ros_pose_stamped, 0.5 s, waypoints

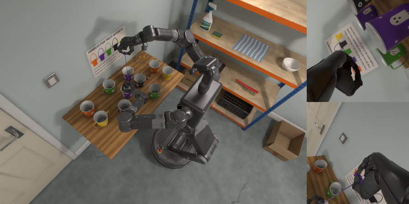R 532 139 1344, 25 18 -95, 78 55 31, 0, tips 18 36 107, 19 54 108, 6 45 62, -10 43 56, -22 42 51. L 565 173 993, 86 50 -12, -50 87 0, 0, tips 17 -40 106, 19 -49 108, 7 -45 63, -10 -43 56, -22 -42 51. Base. Camera -79 730 2143, 26 -45 -85, -80 -60 7
right_pose: {position: {x: 0.5324, y: 0.1391, z: 1.3443}, orientation: {x: 0.455, y: 0.877, z: 0.138, w: 0.072}}
right_gripper: {position: 0.0000}
right_thumb: {thumb_x: 0.0181, thumb_y: 0.0359, thumb_z: 0.1065}
right_index: {index_x: 0.0188, index_y: 0.0539, index_z: 0.1083}
right_middle: {middle_x: 0.0065, middle_y: 0.0451, middle_z: 0.0624}
right_ring: {ring_x: -0.0099, ring_y: 0.0431, ring_z: 0.0560}
right_little: {little_x: -0.0221, little_y: 0.0417, little_z: 0.0510}
left_pose: {position: {x: 0.5648, y: 0.1734, z: 0.9932}, orientation: {x: -0.194, y: 0.724, z: 0.172, w: 0.640}}
left_gripper: {position: 0.0000}
left_thumb: {thumb_x: 0.0173, thumb_y: -0.0401, thumb_z: 0.1064}
left_index: {index_x: 0.0195, index_y: -0.0494, index_z: 0.1075}
left_middle: {middle_x: 0.0066, middle_y: -0.0450, middle_z: 0.0626}
left_ring: {ring_x: -0.0104, ring_y: -0.0429, ring_z: 0.0559}
left_little: {little_x: -0.0220, little_y: -0.0422, little_z: 0.0510}
base: {forward: 0.0000, left: 0.0000, turn_left: 0.000}

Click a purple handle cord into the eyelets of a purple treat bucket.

right_pose: {position: {x: 0.5325, y: 0.1391, z: 1.3477}, orientation: {x: 0.455, y: 0.877, z: 0.138, w: 0.072}}
right_gripper: {position: 0.0002}
right_thumb: {thumb_x: 0.0191, thumb_y: 0.0488, thumb_z: 0.1002}
right_index: {index_x: 0.0225, index_y: 0.0390, index_z: 0.0965}
right_ring: {ring_x: -0.0100, ring_y: 0.0433, ring_z: 0.0558}
right_little: {little_x: -0.0217, little_y: 0.0418, little_z: 0.0510}
left_pose: {position: {x: 0.5649, y: 0.1733, z: 0.9931}, orientation: {x: -0.194, y: 0.724, z: 0.172, w: 0.640}}
left_thumb: {thumb_x: 0.0198, thumb_y: -0.0552, thumb_z: 0.0968}
left_index: {index_x: 0.0223, index_y: -0.0366, index_z: 0.0979}
left_middle: {middle_x: 0.0066, middle_y: -0.0445, middle_z: 0.0629}
left_ring: {ring_x: -0.0104, ring_y: -0.0429, ring_z: 0.0569}
left_little: {little_x: -0.0210, little_y: -0.0412, little_z: 0.0520}
base: {forward: 0.0001, left: -0.0001, turn_left: 0.000}
